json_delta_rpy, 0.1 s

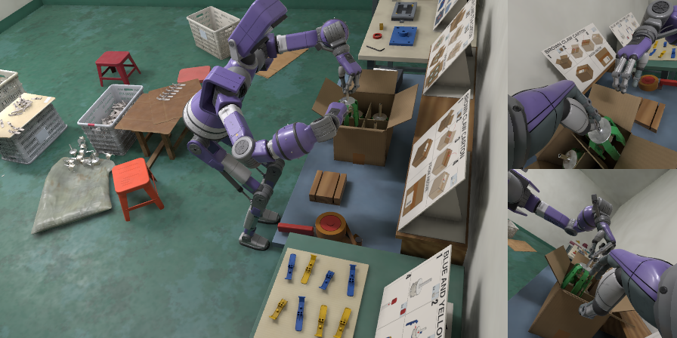R 533 -209 289, 5 53 -85, 9 84 53, 62, tips 15 9 124, 24 85 125, 6 85 125, -10 41 66. L 536 -65 325, -7 -20 -98, -85 53 -5, 0, tips 15 -38 124, 23 -47 125, 5 -56 125, -10 -43 55. Base. Camera 844 -1530 1326, -34 66 -67, 93 34 -14

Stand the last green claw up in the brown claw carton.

{"left": {"position": {"x": -0.5, "y": 0.2, "z": -12.6}}}
